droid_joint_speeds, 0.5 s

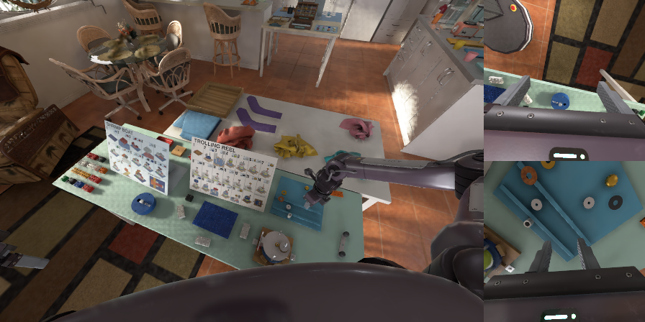R joints 70 62 -114 90 -48 -9 -87, 402 -370 115, 0 0 -100, 39 -92 0, 42. L joints 56 112 -68 112 -76 7 74, 280 530 357, 0 0 -100, 34 94 0, 110. Torso joints 928. Base. Camera 130 -13 851, 60 -9 -79, -15 -99 0

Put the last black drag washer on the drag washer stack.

[0.00, 0.02, 0.00, 0.05, 0.00, -0.03, 0.01, 0.62, 0.00, 0.04, -0.02, 0.01, 0.03, 0.01, -0.02, 0.00, 0.000, 0.110, -0.110, 0.012]
